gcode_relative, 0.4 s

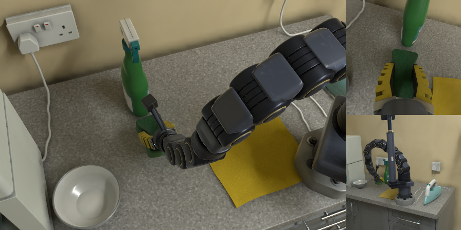R 389 138 77, 58 -44 -69, -59 -81 2, 36. Camera 165 513 801, 24 -50 -83, -90 -44 0

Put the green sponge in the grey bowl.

G91 G1 X23.7 Y79.8 Z34.8 A2.7 B5.3 C10.1 S31.3
